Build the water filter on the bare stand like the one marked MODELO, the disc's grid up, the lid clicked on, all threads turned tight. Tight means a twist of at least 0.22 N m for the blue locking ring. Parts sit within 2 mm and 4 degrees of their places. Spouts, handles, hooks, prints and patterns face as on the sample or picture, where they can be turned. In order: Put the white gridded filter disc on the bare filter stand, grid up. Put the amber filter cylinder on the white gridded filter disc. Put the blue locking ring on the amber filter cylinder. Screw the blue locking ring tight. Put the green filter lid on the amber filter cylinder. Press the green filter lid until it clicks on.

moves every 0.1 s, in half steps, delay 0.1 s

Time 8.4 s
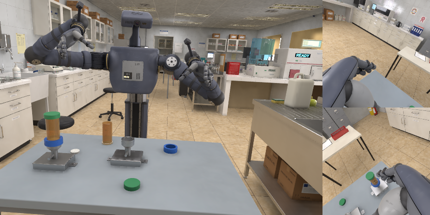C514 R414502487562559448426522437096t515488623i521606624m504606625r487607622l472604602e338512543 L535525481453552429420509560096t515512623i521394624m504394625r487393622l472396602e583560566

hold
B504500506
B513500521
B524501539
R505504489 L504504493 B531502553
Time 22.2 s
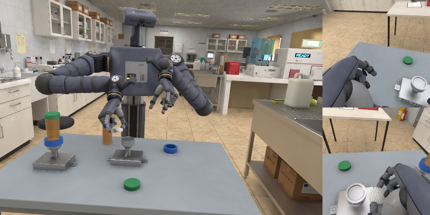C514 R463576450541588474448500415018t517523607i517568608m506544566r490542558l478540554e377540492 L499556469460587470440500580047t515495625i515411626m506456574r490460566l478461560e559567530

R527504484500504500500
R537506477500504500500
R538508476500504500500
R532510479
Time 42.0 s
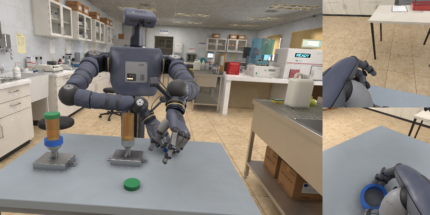C514 R514598470548586516531500405050t516514625i524578625m505579625r490542557l478541551e402551490 L501569395453585474452500588047t515496624i515411625m506457574r490460566l479461560e535541506

R496484503500498500500
R492470507500492500500
R486454516500488500500
R479436526500482500500e471454487
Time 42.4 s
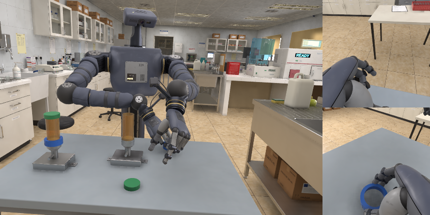C514 R513593472548586518535500406050t516514625i524578625m505579625r490542556l478541551e401549489 L502569395453585474452500588047t515496624i515411625m506457574r490460566l479461560e535541506

R473422534500478500500e460442486
R467414542500472500500t503547483r500501500e457436489
R464412545500468500500e452434493
R463410547500468500500e455432497
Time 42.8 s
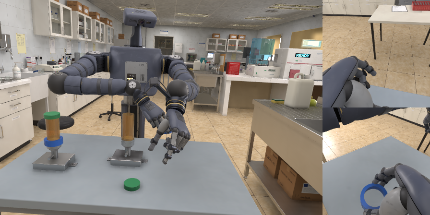C514 R507577479544586525550500414050t515514625i524578625m505579625r490543556l478541551e393538486 L502569395453585474452500588047t515496624i515411625m506457574r490460566l479461560e535541506

R463408547502468501500
R463408547502466501500
R462414540500466500500
R454424527501466498500
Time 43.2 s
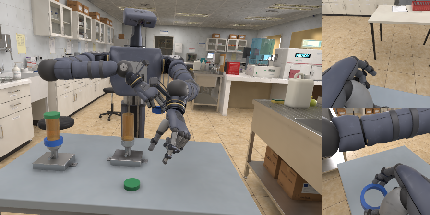C514 R498558489537586535569500428050t515514625i524578625m505579625r490543556l478541551e384524487 L501569395453585474453500588047t515496624i515411625m506457574r490460566l479461560e535541506

R445440510502468501500
R438458487502468501500
R436474462500468500500
R440488439501468498500
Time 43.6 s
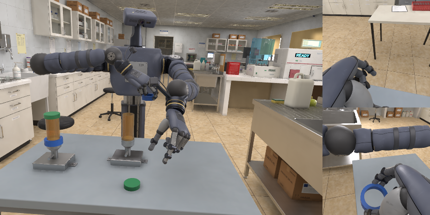C514 R486546490527586542584500446050t515514625i524578625m505579625r490543556l478541551e375519490 L501569395453585474452500588047t515496624i515411625m506457574r490460566l479461560e535541506

R449496419501466498500
R463500408500466500500
R478502399500468500500e553506476
R487500395500468500500e573498470 L502500501
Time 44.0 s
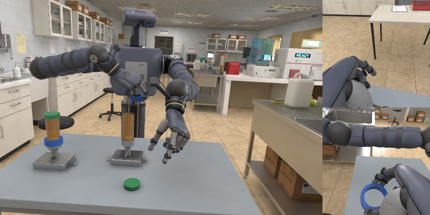C514 R476545473517586548594500467050t515514625i524578625m505579625r490543556l478541551e374524490 L501569395453585474452500588047t515496624i515411625m506457574r490460566l479461560e535541506

R492502395499468502500e589492471
R493504402497472501500e597486472
R494506413498476499500e598482479
R495508434498480499500e590482487
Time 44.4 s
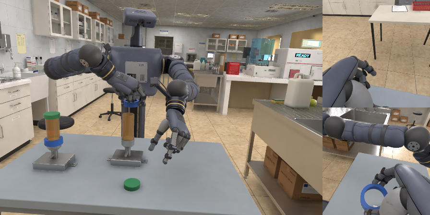C514 R473546450506586551600499490050t514514625i524578625m505579625r490543556l478541551e397521483 L502569395453585474452500588047t515496624i515411625m506457574r490460566l479461560e535541506

R496512456497486501500e570484493
R498518477
R498522490499498502500
R497528496
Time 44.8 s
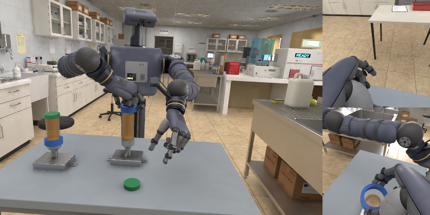C514 R473549444502586551600499497050t514514625i524578625m505579625r490543556l478541551e406520482 L502569395453585474452500588047t515496624i515411625m506457574r490460566l479461560e535540506

R499528497
R501524498
R502514501
hold
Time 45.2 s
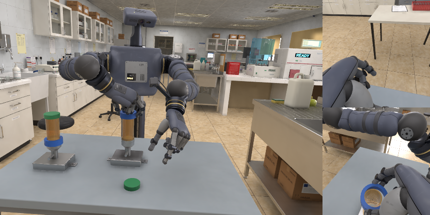C514 R473554443501586551600500497050t514514625i524578625m505579625r490543556l478541551e407522483 L502569395453585474452500588047t515496624i515411625m506457574r490460566l479461560e535540506

hold
hold
R499500502497500501500
R498502504
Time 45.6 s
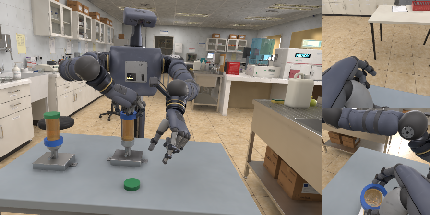C514 R473555443501586551600500497050t514514625i524578625m505579625r490543556l478541551e407523483 L501569395453585474452500588047t515496624i515411625m506457574r490460566l479461560e535540506

R498504504496500500500
R498508504495500502500
R498516504
R499524502
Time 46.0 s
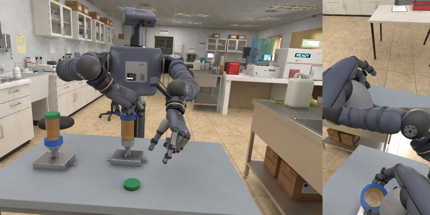C514 R472556444500588548600501497050t514514625i524578625m505579625r490543556l478541551e405523483 L501569395453585474452500588047t515496624i515411625m506457574r490460566l479461560e535540506

R500538500
R500550500
R502558501
R500556500
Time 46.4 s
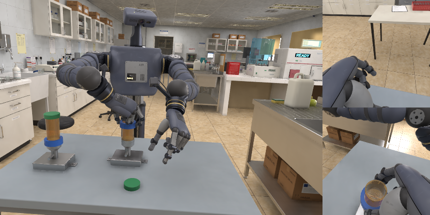C514 R472565444500588548600501497050t514514625i524578625m505579625r490543556l478541551e404527483 L502569395453585474452500588047t515496624i515411625m506457574r490460566l479461560e535540506

R500548500e500518504
R500536500e498510504
R500526500
R499520502
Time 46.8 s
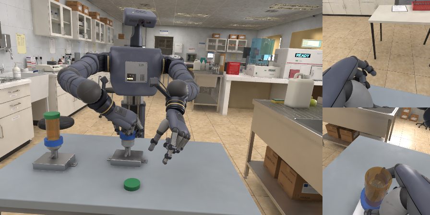C514 R472575444500588548600501497050t514514625i524578625m505579625r490543556l478541551e405532484 L502569395453585474452500588047t515496624i515411625m506457574r490460566l479461560e535541506

R500512500
R500506500
hold
R498504499
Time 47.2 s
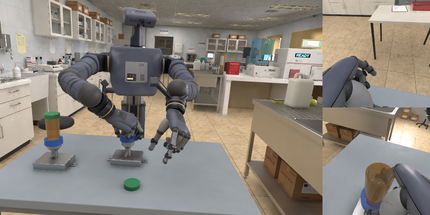C514 R473577444500588548600501497050t514514624i524578625m505580625r490543556l478541551e405533484 L502569395453585474452500588047t515496624i515411625m506457574r490460566l479461560e535541506

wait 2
R498504499503512499500t501525495i498487498m501487497
R497504496506524496500t499500500i500499500m500499500
R495504497505542498500t500499500i500502500m500501500
R492504498503560499500t500499500i500502500m499502500
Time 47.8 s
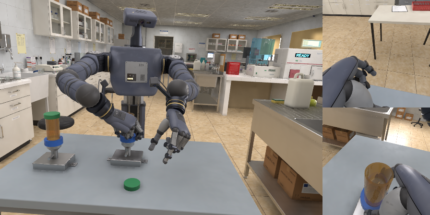C514 R473577444505587549599500489052t515512624i524579625m506580625r490543556l478541551e402534484 L502569395453585474452500588047t515496624i515411625m506457574r490460566l479461560e535541506

R490504502500574500500e383508529
R491500505500580500500t501511499i499495500m500495499r500497509l501498508e386492535
R492498507501576498500t502524497i499489499m501489498r500498507l501498506e409480530
R495498506501570498500t503537491i498481497m500482495r500499503l500499503
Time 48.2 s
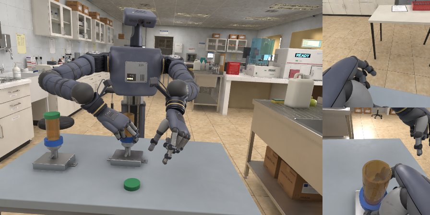C514 R472578444531587539578501438054t514513624i524581625m506581625r490541561l479540555e376535491 L501569395453585474453500588047t515496624i515411625m506457574r490460566l479461560e535541506

R497498505500564500500t504540488i498478496m500480494r500500497l500500498
R497498507500562500500t504536490i498480496m500481495r500500497e468492516
R498500508501560498500t503533492i498482497m500483496r500500497l501501498e481528518
R498500508501566498500t503527494i498485498m500486497r500501497l501501498e498554514
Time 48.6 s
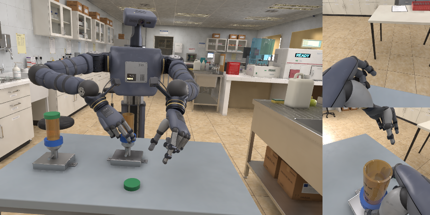C514 R472578444545587521542500409051t514515624i524581625m506581625r490540560l479539554e368534495 L502569395453585474452500588047t515496624i515411625m506457574r490460566l479461560e535540506

R498500508500576500500t503521496i499488499m500489498l500501498e515554507
R500500509500584500500t502515498i499491499m500491498r500501498l500501498e536544495
R500500509500586500500t501512499i499493500m500493499
R501498507500586500500t501510499m500494499r499501499l500501499
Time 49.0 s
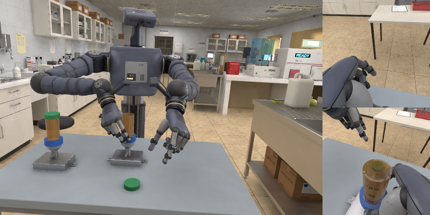C514 R472578445551586498496500400052t515514624i525581626m506581625r490541557l479541552e371541495 L501569395453585474452500588047t515496624i515411625m506457574r490460566l479461560e535540506

R503500508500586500500t501512499i499492499m500493499r499501499
R503500508502586501500t502519497i499489498m500490498e605524474
R506500507502586501500t503525495i498487498m500488497
R506500507501580503500t503526495m500488497e610506483
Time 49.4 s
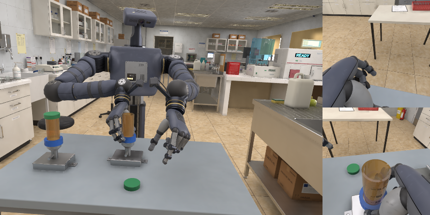C514 R472578445541586469439501421053t514513624i524580625m506581625r490542556l478542551e389548491 L501569395453585474452500588047t515496624i515411625m506457574r490460566l479461560e535541506

R507500508501570503500e589444471
R504500506502556501500t503524496e570400464
R501498503502542501500t502522496e549408474
R501496503502526501500t501513499i499493500m500494499e535444487
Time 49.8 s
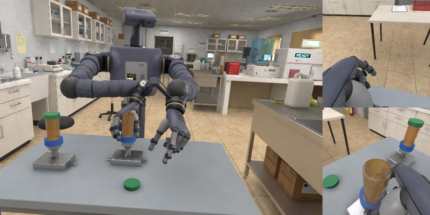C514 R472578445521586453408500460052t515514624i524581625m506581625r490542556l478542551e408539485 L501569395453585474452500588047t515496624i515411625m506457574r490460566l479461560e535541506

R499496502502512501500t500502500i500499500m500499500
R496494503502500501500t500499500i500501500m500502500
R496494503500486500500t500498500i500503500m500503500e481486498
R496496500500466500500t500498500i500504500m500504500
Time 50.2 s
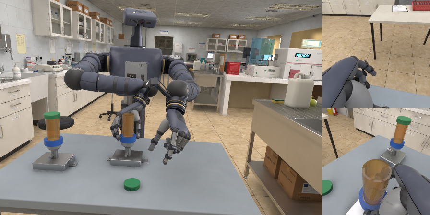C514 R472577445515586452405500470056t515511625i524582626m506582625r490542556l478542551e411531483 L502569395453585474452500588047t515496624i515411625m506457574r490460566l479461560e535541506

R495498497500446500500m500502500
R493502497500430500500t500498500i500501500r500500501l500500501
R492500494500418500500r500499502l501498503e393472512
R494500493500410500500r500498506l500499503e384468521
